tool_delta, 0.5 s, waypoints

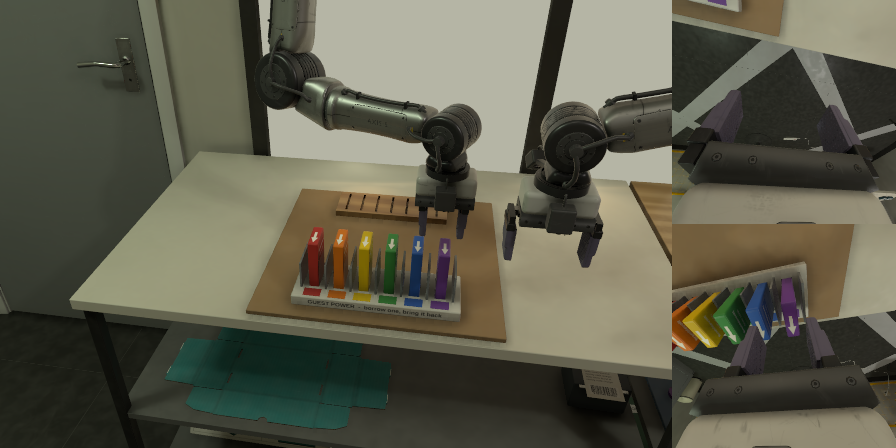R 175 526 811, 0 100 0, 98 0 -17, 51. L 294 468 657, 0 100 0, 98 0 -17, 94. Base. Camera 692, -1 54 84, 100 1 0

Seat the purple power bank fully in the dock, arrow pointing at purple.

R524448443500500500543 L500499500500500500500 B500500500
